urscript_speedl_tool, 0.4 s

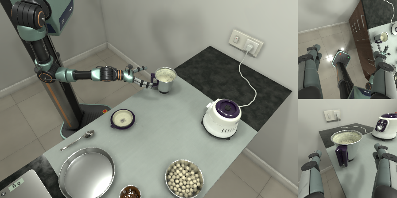R 5 801 832, 95 24 20, 20 1 -98, 126, tips 0 -75 146, 12 74 147, -12 74 147. L -245 405 1352, 40 91 -8, 36 -23 -90, 126, tips 0 75 145, 12 -74 147, -12 -74 147. Camera 940, 1 77 64, 100 -2 0

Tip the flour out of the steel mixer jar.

speedl(in_tool([-0.008, -0.008, 0.000, -0.01, 0.01, -0.02]), a=5) # right
rq_move(0) # right
set_thumb([0.000, 0.000, 0.000]) # right
set_index([0.000, 0.000, 0.000]) # right
set_middle([0.000, 0.000, 0.000]) # right
speedl(in_tool([0.000, 0.001, 0.000, 0.00, 0.00, 0.00]), a=5) # left
rq_move(0) # left
set_thumb([0.000, 0.000, 0.000]) # left
set_index([0.000, 0.000, 0.000]) # left
set_middle([0.000, 0.000, 0.000]) # left
